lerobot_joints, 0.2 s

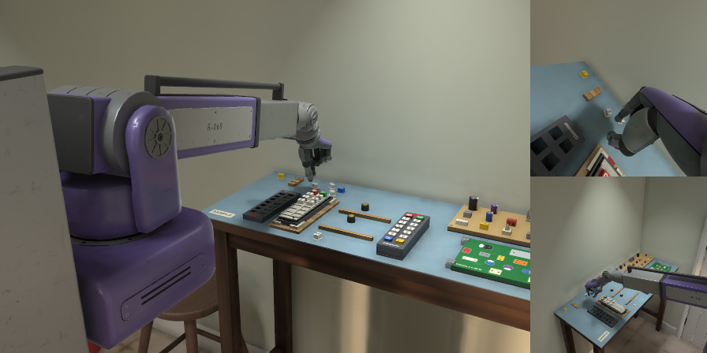R joints -7 79 180 5 -37 -11, 817 111 60, 9 -3 -100, 96 25 8, 6, tips 15 30 122, 15 66 123, 7 36 86, -9 31 78, -18 32 70. Torso joints 681. Base. Camera -411 -571 559, 78 53 -34, 55 -83 -3
{"j1.pos": -6.6, "j2.pos": 79.0, "j3.pos": 179.9, "j4.pos": 4.7, "j5.pos": -37.3, "j6.pos": -11.5, "grip.pos": 7, "thumb_x.pos": 15.1, "thumb_y.pos": 29.8, "thumb_z.pos": 121.9, "index_x.pos": 15.3, "index_y.pos": 65.6, "index_z.pos": 122.7, "middle_x.pos": 6.5, "middle_y.pos": 36.3, "middle_z.pos": 86.4, "ring_x.pos": -8.5, "ring_y.pos": 31.4, "ring_z.pos": 78.4, "little_x.pos": -18.1, "little_y.pos": 32.1, "little_z.pos": 69.9, "t1.pos": 681.3, "forward.pos": 0.0, "left.pos": 0.0, "turn_left.pos": 0.0}

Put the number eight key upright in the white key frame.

{"j1.pos": -3.1, "j2.pos": 80.2, "j3.pos": 233.3, "j4.pos": 26.7, "j5.pos": -48.0, "j6.pos": -46.1, "grip.pos": 7, "thumb_x.pos": 15.2, "thumb_y.pos": 30.5, "thumb_z.pos": 122.1, "index_x.pos": 15.2, "index_y.pos": 65.5, "index_z.pos": 122.7, "middle_x.pos": 5.8, "middle_y.pos": 36.0, "middle_z.pos": 86.1, "ring_x.pos": -8.6, "ring_y.pos": 31.0, "ring_z.pos": 77.8, "little_x.pos": -17.9, "little_y.pos": 32.0, "little_z.pos": 70.0, "t1.pos": 681.3, "forward.pos": 0.0, "left.pos": 0.1, "turn_left.pos": 0.0}
